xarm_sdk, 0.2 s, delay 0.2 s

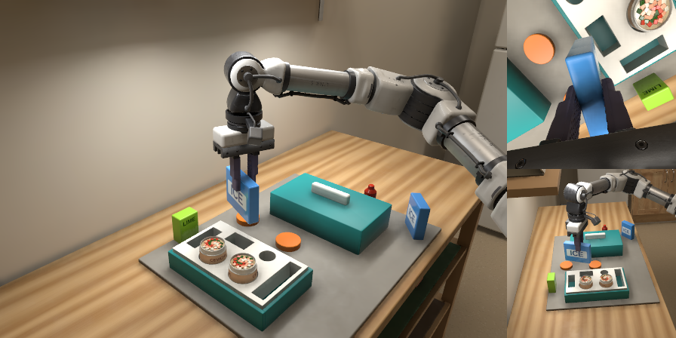R 760 115 1034, 0 0 -100, 29 96 0, 24. Base. Camera 229 606 1413, 64 -63 -43, -69 -72 1
arm.set_servo_cartesian([759.9, 114.6, 1034.1, 180.0, 0.0, 163.4])
arm.set_gripper_position(183)
base.move(0.0, 0.0, 0.0)

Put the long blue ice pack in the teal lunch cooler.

arm.set_servo_cartesian([685.7, 149.5, 1042.5, 180.1, 0.1, 131.0])
arm.set_gripper_position(141)
base.move(0.0, -0.1, 0.0)
